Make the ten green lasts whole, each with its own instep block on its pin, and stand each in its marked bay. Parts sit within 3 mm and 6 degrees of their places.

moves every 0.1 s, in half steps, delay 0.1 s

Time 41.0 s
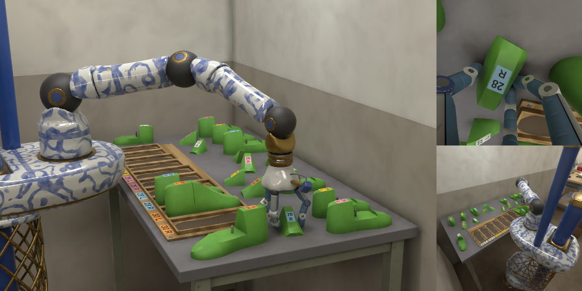C516 R537647596501600500401501489035t500453648i510511647m490511648e477562648

Ri499488498m503487497
Ri497487497m505486495
Ri495486495m504487495
hold
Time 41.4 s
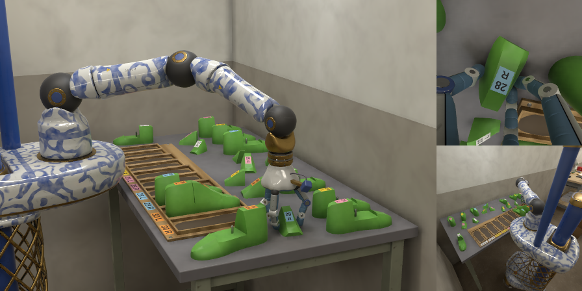C516 R536647596501600500401501489035t500453648i510510648m490510648e477562648

hold
R491474507500492500500
R478442516500480500500
R455410529500462500500
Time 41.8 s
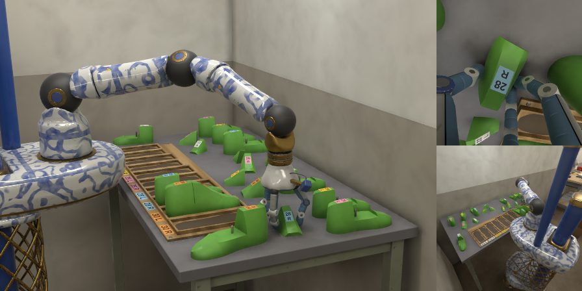C516 R535643597501600500401501485034t500452648i510510648m490510648e476556651

R435394541500446502500
R422408552500434504500
R415436557498428504500e443406564
R411466559498426504500
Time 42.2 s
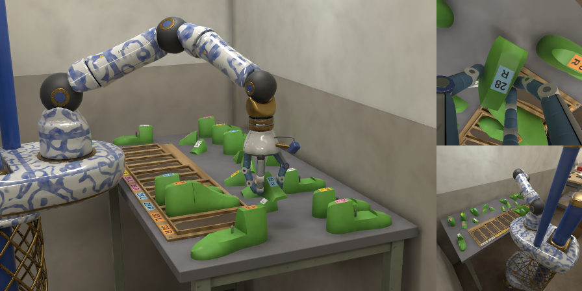C516 R523626605501600500412501452034t500452648i510510648m490510648e469538661

R409486559499424506500
R409496559499424506500
R411498559498424504500
R411498561498424504500
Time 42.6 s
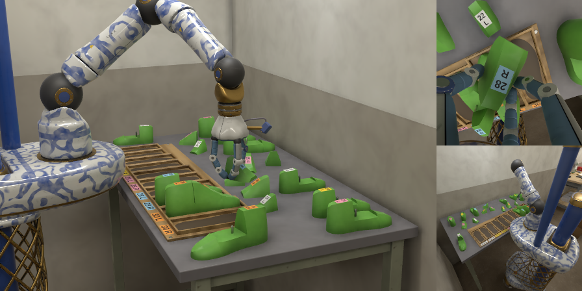C516 R501622620500600498457499410034t500452648i510510648m490510648e450517672

R411498559498426504500
R416498553498430504500
R426498548500438504500
R446498536500454504500
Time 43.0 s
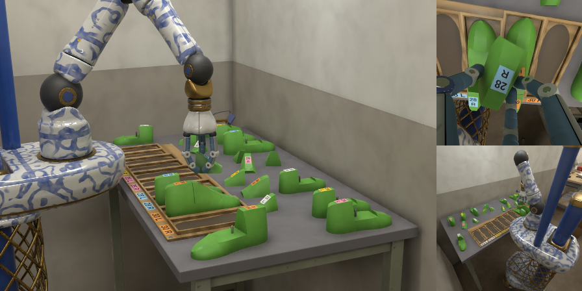C516 R483622632501600496509496401034t500452648i510510648m490510648e433505672

R467498523500472502500
R485498510500486502500
hold
hold
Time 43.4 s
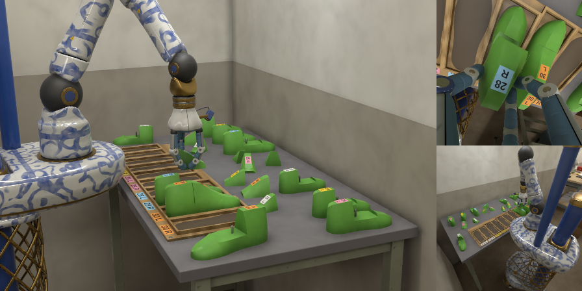C516 R477622636500600496528496404034t500452648i510510648m490510648e429503671

hold
R502522502502502496500
R502542504503502492500
R500544504
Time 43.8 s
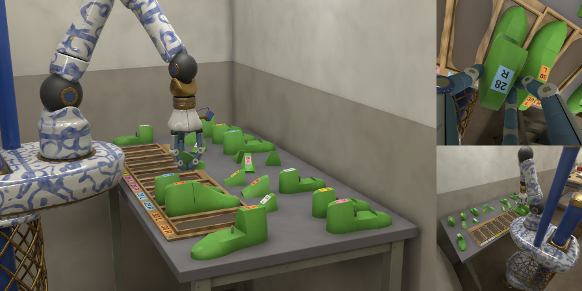C516 R477624636501600497528496404034t500452648i510510648m490510648e430503671

R496536502
R498522500
hold
hold
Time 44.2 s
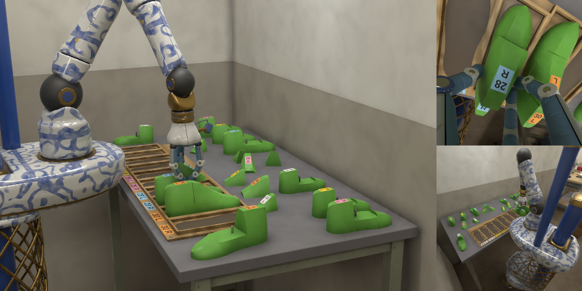C516 R477632637503600497527496404034t500452648i510510648m490510648e435506670

hold
hold
R500504500502498500500
R498510500
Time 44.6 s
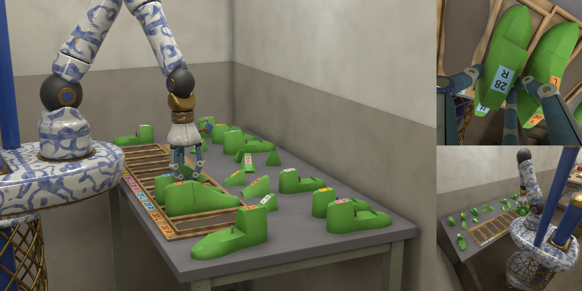C516 R477632637503600497527496404034t500452648i510510648m490510648e436506669

R500514500
R500518500500500498500
R500520500
R498524500
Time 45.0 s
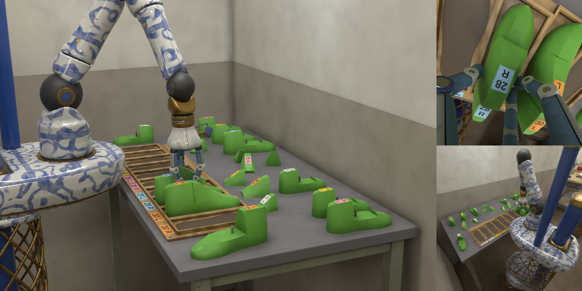C516 R477634637504600498528497404034t500452648i509509648m490509647e438507668

R498528502
R498526502m502491498
Ri498490497
Rm502490497
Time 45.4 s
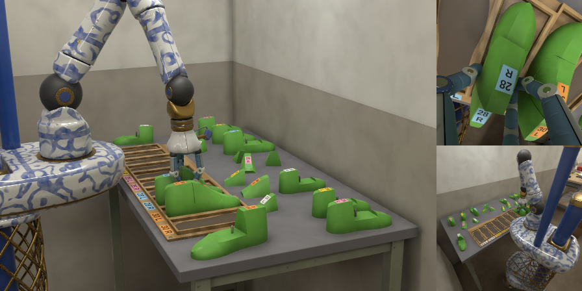C516 R477638637504600498528497404034t500450647i508510647m492510647e441509667

R500500500
Rm503489496
R500498500i497489497
R500488500
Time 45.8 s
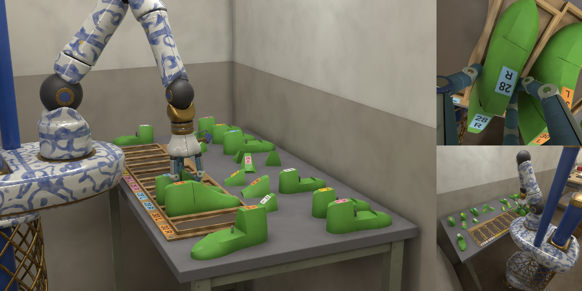C516 R477639637504600498528497404034t500450647i508510647m492510647e441508668

R500480500
R500476500
R500476500
R500478498
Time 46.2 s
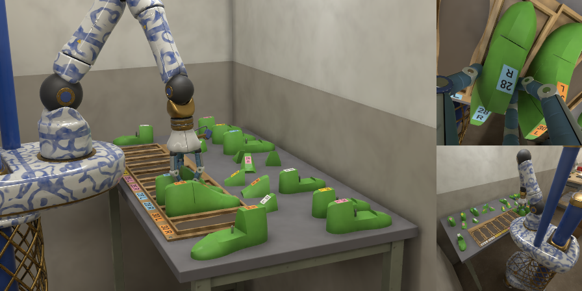C516 R477635637504600498528497404034t500450647i508510647m492510647e437506668

R500482500
R500488500
hold
hold
